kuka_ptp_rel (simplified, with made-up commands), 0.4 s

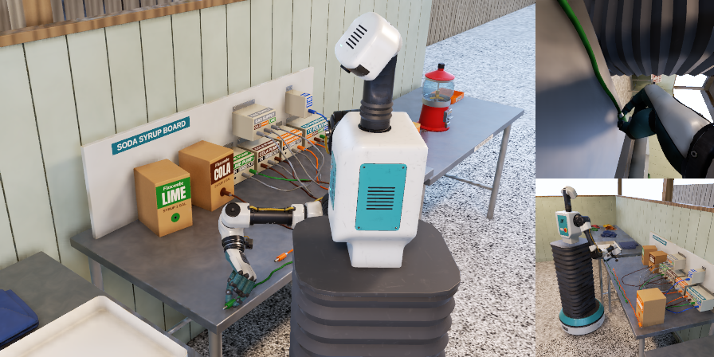R joints -6 25 101 80 -97 -146, 305 -184 13, 40 54 -74, -78 63 3, 1, tips 13 37 124, 15 61 126, 7 44 69, -10 40 61, -21 40 55. Torso joints 433. Base. Camera 215 1154 1053, 0 -90 -44, -100 0 1

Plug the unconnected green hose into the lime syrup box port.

PTP_REL {A1 -1.09, A2 4.41, A3 5.30, A4 4.42, A5 1.63, A6 5.09}
GRIP(0.0)
SET_thumb({thumb_x 0.5, thumb_y -1.6, thumb_z 1.7})
SET_index({index_x -0.3, index_y 1.1, index_z 1.3})
SET_middle({middle_x 0.1, middle_y 0.1, middle_z -2.3})
SET_ring({ring_x 0.1, ring_y 0.9, ring_z -3.1})
SET_little({little_x -0.4, little_y 1.3, little_z -2.1})
